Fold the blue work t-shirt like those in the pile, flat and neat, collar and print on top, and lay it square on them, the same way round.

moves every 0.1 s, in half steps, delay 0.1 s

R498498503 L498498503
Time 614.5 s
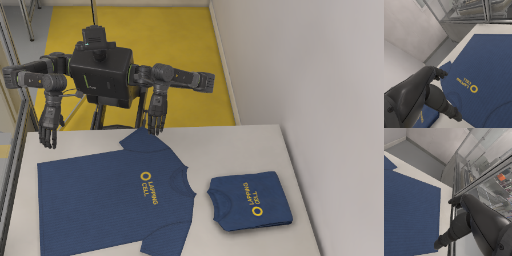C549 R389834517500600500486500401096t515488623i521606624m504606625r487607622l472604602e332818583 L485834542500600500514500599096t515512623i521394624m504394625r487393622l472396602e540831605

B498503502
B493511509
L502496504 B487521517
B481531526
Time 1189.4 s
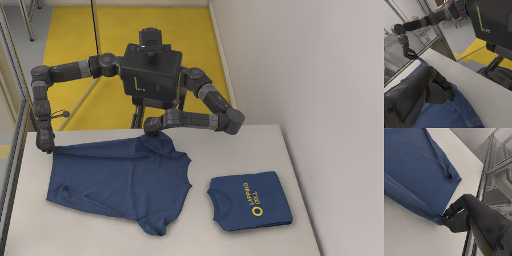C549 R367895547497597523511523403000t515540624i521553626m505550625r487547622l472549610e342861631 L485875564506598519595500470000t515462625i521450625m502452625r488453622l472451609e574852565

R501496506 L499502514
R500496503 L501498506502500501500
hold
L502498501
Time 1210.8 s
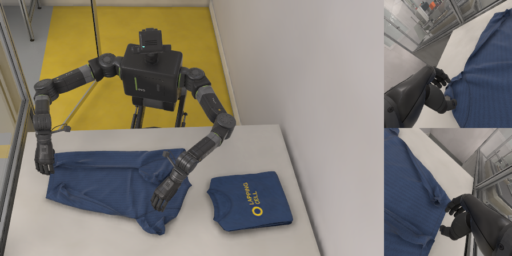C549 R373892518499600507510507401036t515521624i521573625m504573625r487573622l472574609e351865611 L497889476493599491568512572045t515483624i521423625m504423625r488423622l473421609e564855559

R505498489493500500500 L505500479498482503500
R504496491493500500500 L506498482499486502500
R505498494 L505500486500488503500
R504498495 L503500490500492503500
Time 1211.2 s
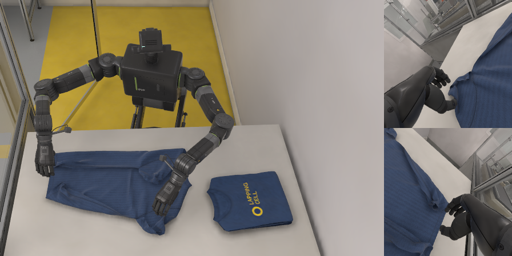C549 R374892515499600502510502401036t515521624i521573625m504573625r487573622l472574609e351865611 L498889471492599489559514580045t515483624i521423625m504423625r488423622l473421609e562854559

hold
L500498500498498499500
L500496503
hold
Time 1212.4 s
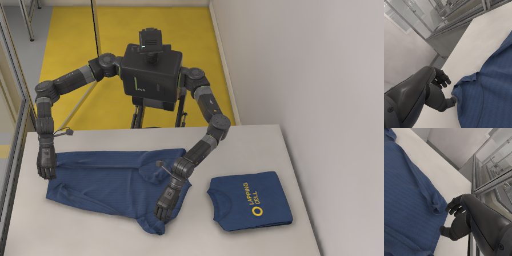C549 R376893512500600500510500401040t515520624i521575625m504575625r487575622l472577609e353866609 L499892466493599488548514587032t515476624i521428625m504429625r488428622l473426609e558855557

R521506485 L506514472500480500500t500505501i500500501m500499501
R518506486498500499500 L508512471499480502500m500499500
R517504487 L506510475499482502500i500499500
R514504491 L505510479498486499500
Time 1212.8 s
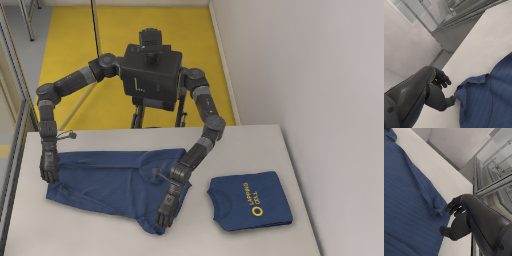C549 R380895509500600500511500401040t515520624i521575625m504575625r487575622l472577609e355867605 L500895459494599488537514592032t515476624i521429626m504429626r488428622l473426609e552854555

R513502492 L503508482498488499500
R511502495 L504506488500492500500
R508500496 L503502492500494500500
L502500497
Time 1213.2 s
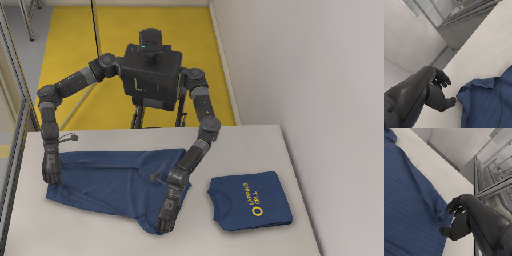C549 R382896507500600499511499401040t515520624i521575625m504575625r487575622l472577609e356867604 L501897455496599487529514595034t515478624i521429625m504429625r488428622l473426609e547855554

hold
hold
hold
R502502501 L500500503500498500500t500497500i500501500r500502500l500502500
R502506501 L500506503500496500500t500492499i500503500m500502500
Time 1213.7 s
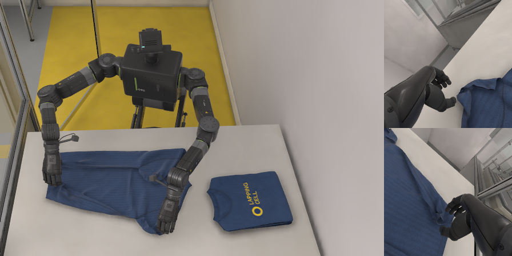C549 R383896506500600499511499401040t515520624i521575625m504575625r487575622l472577609e357868603 L501898454496599487527514595034t515478624i521429625m504429625r488428622l473426609e546855554

R503514500 L499512502501492498500t500498500i500501500m500501500l500502500
R503518500 L500518500503490500500t500494498i500504499m500503499
R504522501 L500520500503490500500t500503500i501500500m500501500
R504522501 L502520501503490500500i500499500
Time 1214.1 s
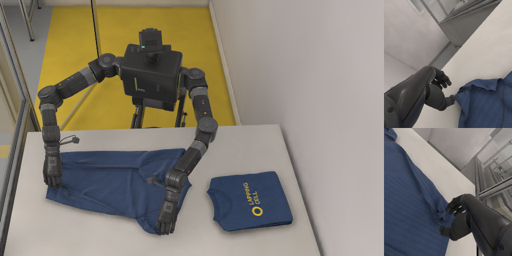C549 R383900506500600499511499401040t515520624i521575625m504575625r487575622l472577609e357869603 L501901454497599488522512597025t515472623i521432625m504431625r488430622l473428609e545856554

R504520501 L499518502503490500500
R503520500 L502518501503490500500
R503518500 L502518501501490498500
R503516500 L500516500501492498500
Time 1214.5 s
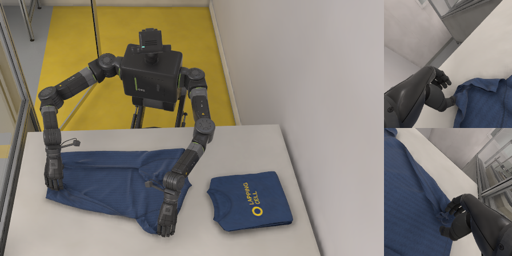C549 R383904505500600499511499401040t515520624i521575625m504575625r487575622l472577609e357871604 L501905454498599490515510598030t515476624i521430625m504431625r488430622l473428609e542857553

R503512500 L499512502501494498500
R503510500502500501500 L502510501502494501500
R503506500 L502506504502496501500
R502504501 L500504503500496500500
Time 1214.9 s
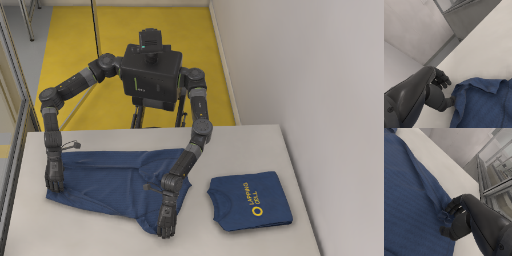C549 R384907505500600500511500401040t515520624i521575625m504575625r487575622l472577609e358872603 L500908453499600491511509599030t515476624i521430625m504431625r488430622l473428609e539858553

hold
hold
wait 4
L502496504
hold
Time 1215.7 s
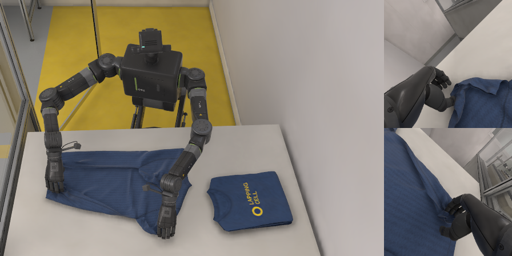C549 R383908505500600500511500401040t515520624i521575625m504575625r487575622l472577609e358872603 L500908453499600491510509599030t515476624i521430625m504431625r488430622l473428609e539859553

hold
L502498504
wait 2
L502500504
L502502504
L500504503
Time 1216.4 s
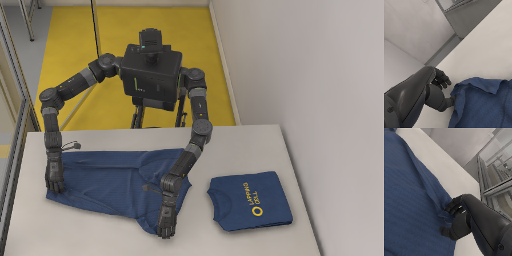C549 R383908505500600500511500401040t515520624i521575625m504575625r487575622l472577609e358872603 L500908454499600491510509599030t515476624i521430625m504431625r488430622l473428609e539859553

L502504501
L502504501
L500504503
L500504503
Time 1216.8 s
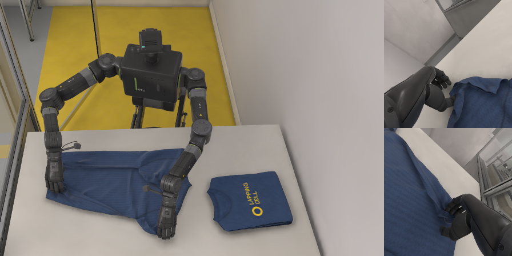C549 R383908505500600500511500401040t515520624i521575625m504575625r487575622l472577609e358872603 L500910453499600491510509599030t515476624i521430625m504431625r488430622l473428609e539859553

L500504503
L503504502
L503506502
hold
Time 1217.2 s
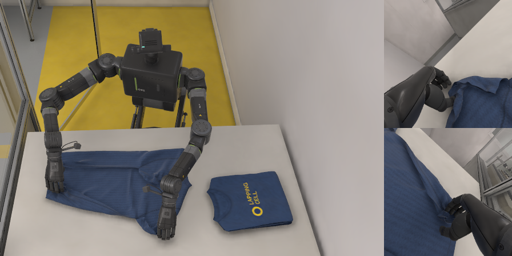C549 R383908505500600500511500401040t515520624i521575625m504575625r487575622l472577609e358872603 L500911453499600491510509599030t515476624i521430625m504431625r488430622l473428609e539860553

L500508503t499500501
hold
L503506502
hold
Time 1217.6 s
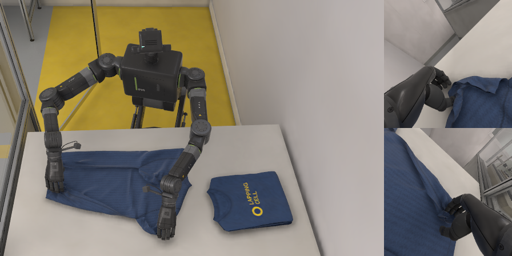C549 R383908505500600500511500401040t515520624i521575625m504575625r487575622l472577609e358872603 L500911453499600491510509599029t514475624i521430625m504431625r488430622l473428609e538860553

L504508501500500500500
Lt501501500
hold
hold
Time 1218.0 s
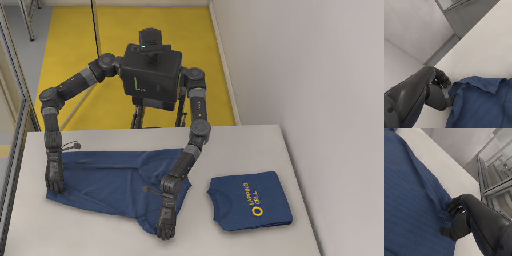C549 R383908505500600500511500401040t515520624i521575625m504575625r487575622l472577609e358873603 L500911453499600491510509599030t515476624i521430625m504431625r488430622l473428609e538860553

Lt500497500i500502500m500503500r500503500l500503500
Lt500495500i500504500m500505500r500505500l500505500
L503506502m500505500r500505500l500505500
Lt500496500i500504500m500505500r500506500l500505500
Lt501497500i500504500m500505500r500506500l500505500
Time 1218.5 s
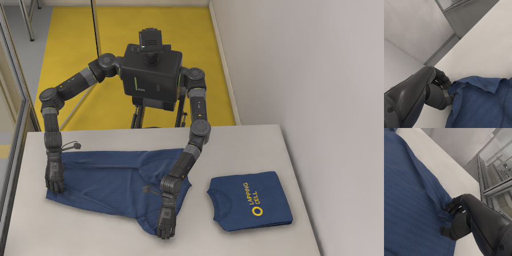C549 R383908505500600500511500401040t515520624i521575625m504575625r487575622l472577609e358873603 L500911453499600491510509599021t514471624i521434625m504436625r488435622l473433609e538860553

Lt501497500i500504500m500505500r500506500l500505500
Lt500497500i500504500m500505500r500506500l500505500
Lt500497500i500504500m500505500r500506500l500505500
L503506502t500497500i500504500m500505500r500506500l500505500
